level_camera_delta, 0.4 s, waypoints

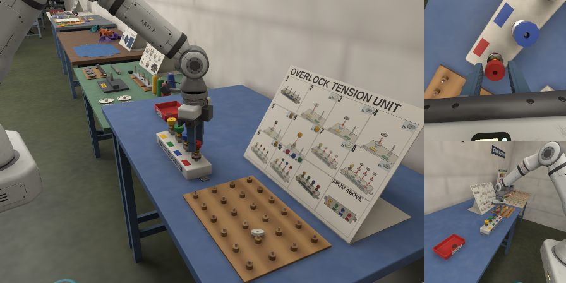R -48 411 824, -1 100 0, 37 0 93, 38. Camera 497, 0 44 90, 100 1 0

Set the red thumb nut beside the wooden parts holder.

R500500499499598500500
